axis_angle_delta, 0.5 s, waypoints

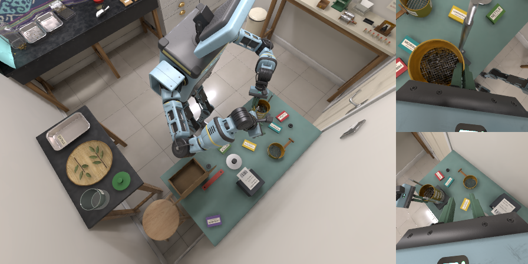R 549 -165 359, 45 46 -77, 70 -71 -1, 34. L 439 68 143, 19 -48 -86, -93 -37 0, 4. Base. Camera 511 -608 1168, -23 29 -93, 80 59 -2

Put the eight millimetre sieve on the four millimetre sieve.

right position: 0.0 0.0 -0.1
left position: 0.1 0.1 0.1; rotation: 0.24 -0.97 0.02 0.1; gripper: 3.1
base: 0.0 0.0 0.0
